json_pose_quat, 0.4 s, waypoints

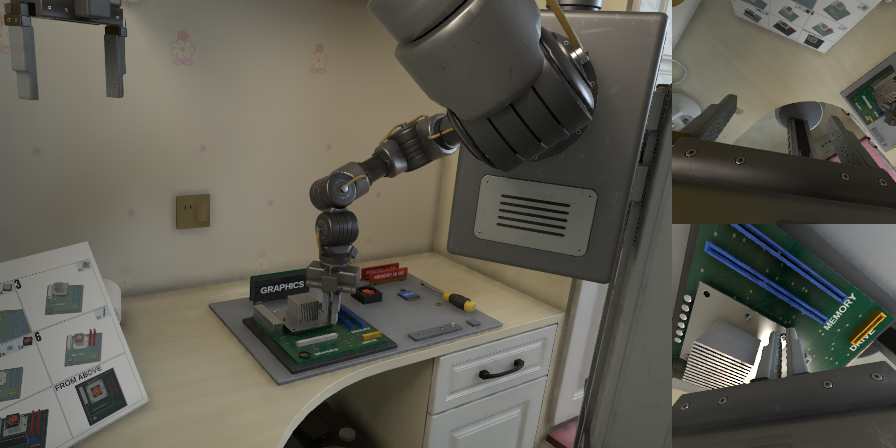R 457 -260 812, 0 0 -100, -98 -19 0, 8. L 556 310 1306, 0 0 -100, 0 -100 0, 110. Base. Camera 9 787 1351, 38 -88 -27, -91 -41 7
{"right": {"position": [0.457, -0.260, 0.812], "rotation": [0.000, -0.771, 0.637, 0.000], "gripper": 0.008}, "left": {"position": [0.556, 0.310, 1.306], "rotation": [0.000, 1.000, 0.000, 0.000], "gripper": 0.110}, "base": [0.000, 0.000, 0.000]}

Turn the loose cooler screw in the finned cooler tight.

{"right": {"rotation": [0.001, -0.357, 0.934, 0.000], "gripper": 0.005}}
